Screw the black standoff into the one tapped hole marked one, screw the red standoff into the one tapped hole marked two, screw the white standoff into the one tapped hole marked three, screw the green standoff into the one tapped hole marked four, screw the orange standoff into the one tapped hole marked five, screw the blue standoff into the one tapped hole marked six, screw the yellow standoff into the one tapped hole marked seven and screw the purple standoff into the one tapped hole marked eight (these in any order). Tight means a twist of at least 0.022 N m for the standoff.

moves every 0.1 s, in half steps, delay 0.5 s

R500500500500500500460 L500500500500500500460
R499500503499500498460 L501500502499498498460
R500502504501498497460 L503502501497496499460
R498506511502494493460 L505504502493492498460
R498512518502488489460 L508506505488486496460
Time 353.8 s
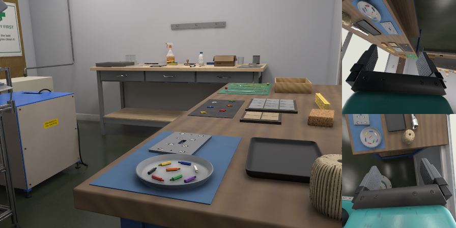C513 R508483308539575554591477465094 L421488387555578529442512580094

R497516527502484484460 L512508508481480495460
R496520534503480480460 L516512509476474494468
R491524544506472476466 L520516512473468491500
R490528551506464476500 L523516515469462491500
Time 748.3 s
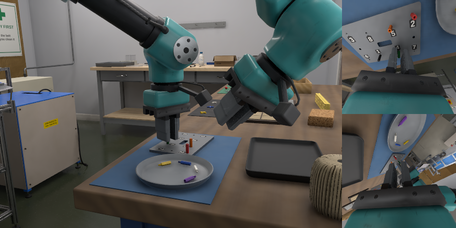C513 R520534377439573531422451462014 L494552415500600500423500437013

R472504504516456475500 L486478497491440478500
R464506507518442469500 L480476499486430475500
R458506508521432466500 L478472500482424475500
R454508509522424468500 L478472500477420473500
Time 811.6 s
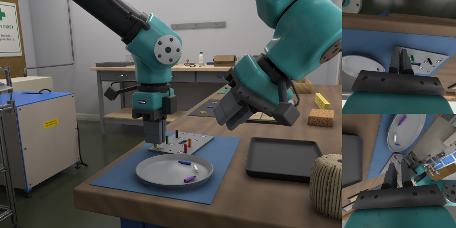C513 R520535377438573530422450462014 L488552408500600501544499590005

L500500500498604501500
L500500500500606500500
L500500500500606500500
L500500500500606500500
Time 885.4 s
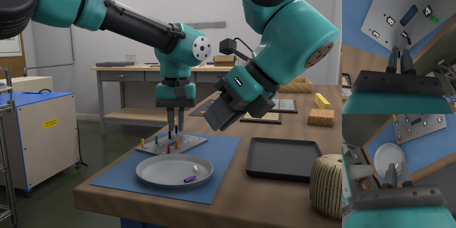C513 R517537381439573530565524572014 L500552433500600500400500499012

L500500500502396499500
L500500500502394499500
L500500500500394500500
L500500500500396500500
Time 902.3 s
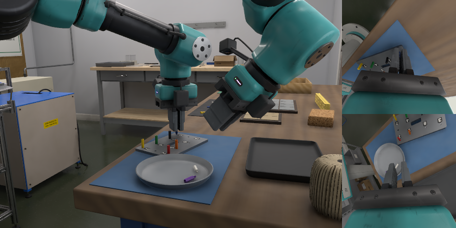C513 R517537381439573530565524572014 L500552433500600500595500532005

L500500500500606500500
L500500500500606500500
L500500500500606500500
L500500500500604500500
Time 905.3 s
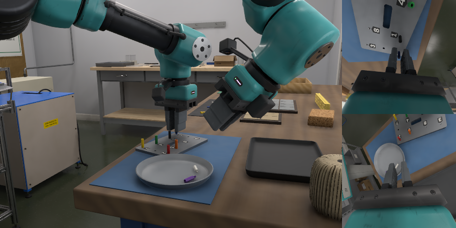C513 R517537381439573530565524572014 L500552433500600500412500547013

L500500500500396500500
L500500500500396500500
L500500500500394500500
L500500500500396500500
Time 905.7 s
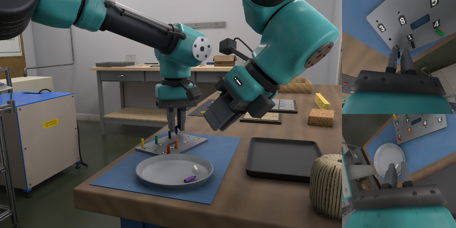C513 R517537381439573530565524572014 L500552433500600500405500469013

L500500500500396500500
L500500500500396500500
L500500500500396500500
L500500500500396500500
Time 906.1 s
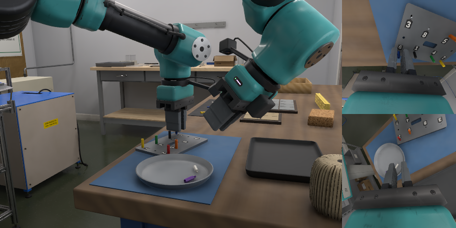C513 R517537381439573530565524572014 L500552433500600500455500411013

L500500500500394500500
L500500500500396500500
L500500500500396500500
L500500500500394500500
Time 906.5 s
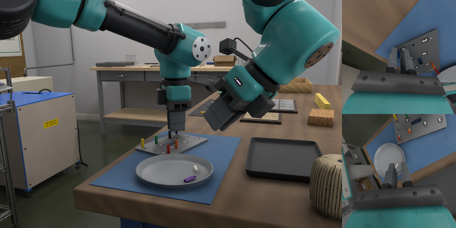C513 R517537381439573530565524572014 L500552433500600500533500406013

L500500500500394500500
L500500500502396499500
L500500500502396499500
L500500500500398500500
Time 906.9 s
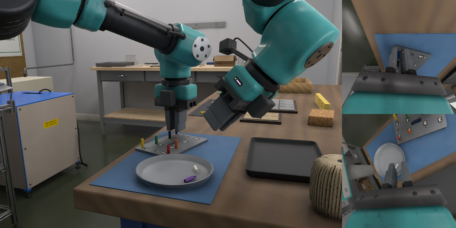C513 R517537381439573530565524572014 L500552433500600500590500457013

L500500500500396500500
L500500500500396500500
L500500500500394500500
L500500500500396500500
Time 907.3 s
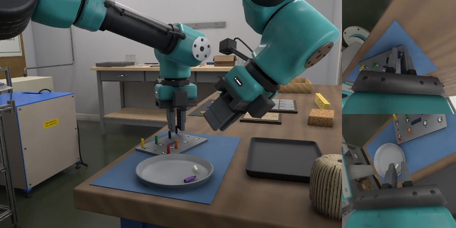C513 R517537381439573530565524572014 L500552433500600500596500526013

L500500500500412500500
L500500500500438500496
L500500500500478500500
L500500500500520500497
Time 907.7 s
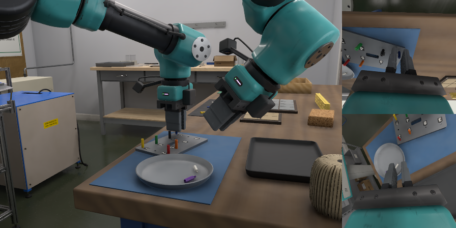C513 R517537381439573530565524572014 L500552433500600500540500592013

L500500500500560500500
L500500500500588500500
L500500500500602500500
L500500500500604500500
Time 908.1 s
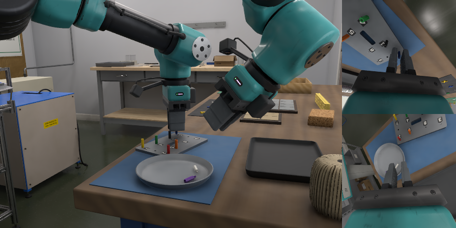C513 R517537381439573530565524572014 L500552433500600500477500597008

L500500500500606500500
L500500500498606501500
L499500498498606501500
L500500500500604500500
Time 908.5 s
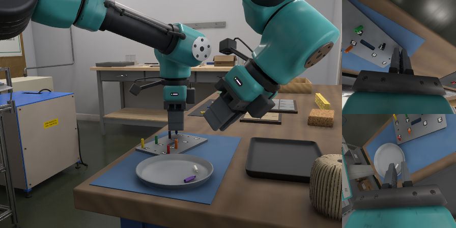C513 R517537381439573530565524572014 L499552433500600500515500599005

L500500500500604500500
L500500500500604500500
L500500500500606500500
L500500500500606500500
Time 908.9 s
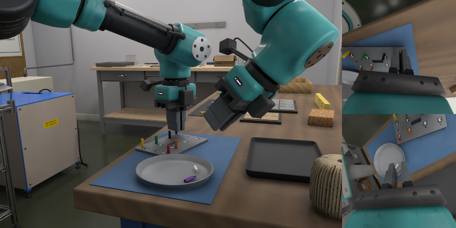C513 R517537381439573530565524572014 L500552433500600500581500558005

L500500500498604501500
L500500500498604501500
L500500500500606500500
L500500500500606500500
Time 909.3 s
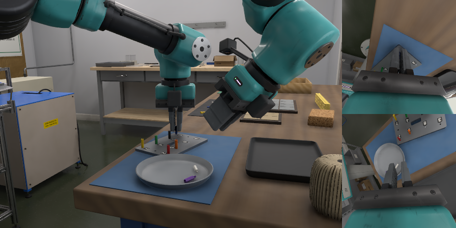C513 R517537381439573530565524572014 L500552433500600501598500483005

L500500500500604500500
L500500500500606500500
L500500500500604500500
L500500500500604500500
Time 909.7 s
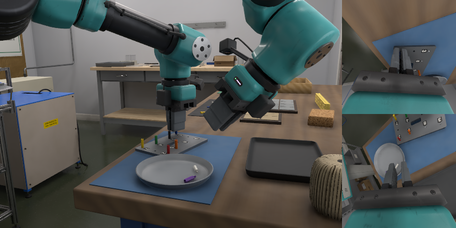C513 R517537381439573530565524572014 L500552433500600500565500424005

L500500500500606500500
L500500500500606500500
L500500500500604500500
L500500500500604500500
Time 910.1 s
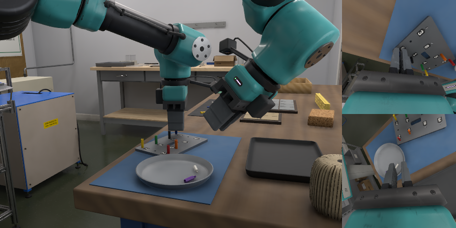C513 R517537381439573530565524572014 L500552433500600500480500402005

L500500500500606500500
L501500502500604500500
L501500502500606500500
L500500500500594500500
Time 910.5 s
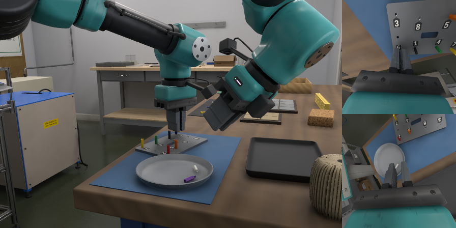C513 R517537381439573530565524572014 L499552433500600500421500438005

L500500500500572500500
L500500500500544500500
L500500500500518500500
hold
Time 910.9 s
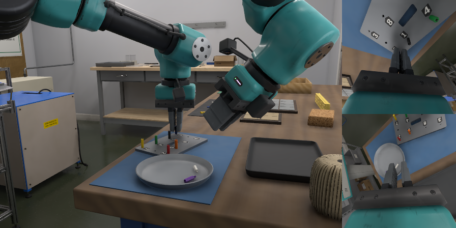C513 R517537381439573530565524572014 L499552433500600500402500522005

hold
L500500500500480500510
L500500500500458500508
L500500500500430500500
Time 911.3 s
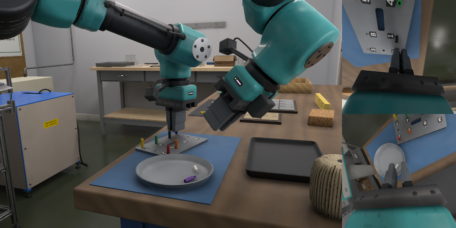C513 R517537381439573530565524572014 L500552433500600501428499570005

L500500500500406500500
L500500500500396500500
L500500500500394500500
L500500500500396500500
